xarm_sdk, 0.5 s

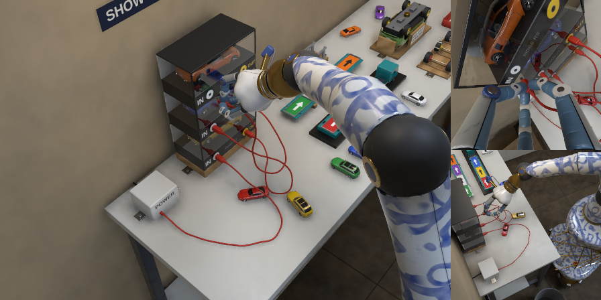R 660 -21 267, 72 22 -66, -64 -18 -75, 5, tips 0 -6 143, 12 6 145, -11 4 145. Base. Camera -7 395 955, 58 -35 -73, -57 -82 -6
arm.set_servo_cartesian([659.9, -20.8, 266.9, -131.3, 0.5, -73.7])
arm.set_gripper_position(29)
arm.move_thumb(0.0, -6.5, 143.1)
arm.move_index(12.3, 6.0, 145.2)
arm.move_middle(-10.5, 3.8, 145.0)
base.move(0.0, 0.0, 0.0)

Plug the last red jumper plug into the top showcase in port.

arm.set_servo_cartesian([670.2, -19.7, 267.1, -132.0, -0.4, -73.7])
arm.set_gripper_position(10)
arm.move_thumb(0.0, -3.0, 141.1)
arm.move_index(-10.5, -0.4, 131.2)
arm.move_middle(13.5, -0.2, 131.0)
